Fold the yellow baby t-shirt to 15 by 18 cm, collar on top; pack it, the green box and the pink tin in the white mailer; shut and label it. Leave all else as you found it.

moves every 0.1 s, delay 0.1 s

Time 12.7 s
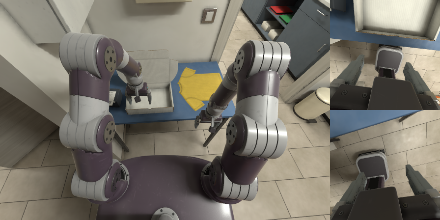C558 R554679334500600499600500502094e553554314 L466659359500600500600500501094e460550312 E500558

B510486502
B517477503
B523469504
B528462505
B532456506
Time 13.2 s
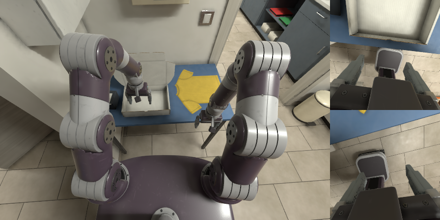C558 R555678334500600499600500502094e554554315 L467658359500600500600500501094e461550313 E500558

B535452507
B537449507
B539447507
B539447507
B539448507
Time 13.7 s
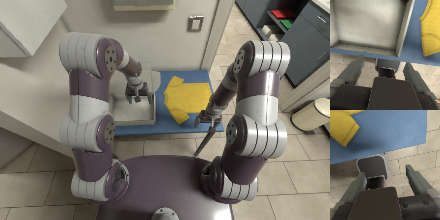C558 R554679334500600499600500502094e553554315 L466659359500600500600500501094e460550313 E500558

B538449507
B535453507
B531458506
B527463505
B522470504
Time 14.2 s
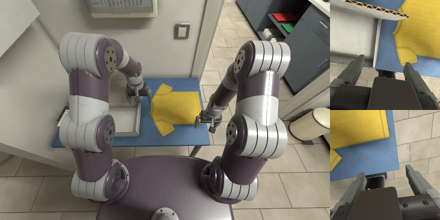C558 R554679333500600499600500502094e552554313 L466659359500600500600500501094e459549311 E500558

B516478503
B510487502
B504495501
hold
hold
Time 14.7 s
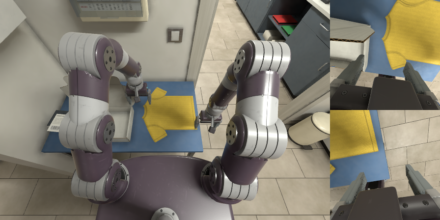C558 R554679333500600499600500502094e551554313 L466659358500600500600500501094e459549311 E500558

hold
hold
R500501501 L502501498500498500500
R499501500500500500497 L503502494500496500497
R498501499 L503503492500495500500
